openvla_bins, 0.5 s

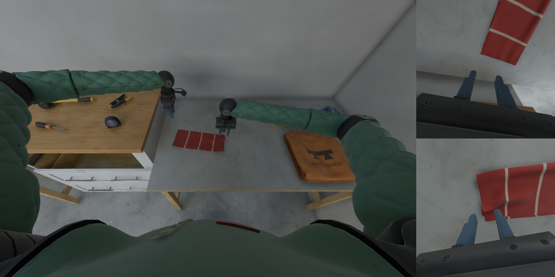R 97 -29 846, -1 60 80, -100 -3 2, 35. L -219 -154 844, -3 64 76, -2 76 -64, 38. Base. Head 0 53. Camera 1552, 0 -60 -80

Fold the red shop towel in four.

128 131 125 128 137 139 74 125 132 122 138 129 122 99 128 128 128 128 128
